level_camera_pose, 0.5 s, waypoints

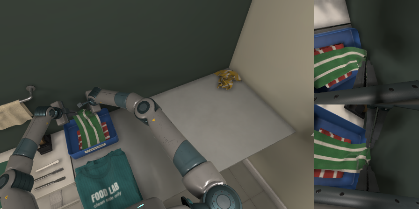R -470 954 714, -50 82 29, -36 -50 79, 3. L -552 954 676, 10 82 57, -36 -50 79, 4. Base. Camera 1119, -3 79 61, 100 4 0
R383738429450582529464450579003 L362739419510582557464450579004 B500500500

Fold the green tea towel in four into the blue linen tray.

R383742427451582529465450579000 L363743418510582556464450579000
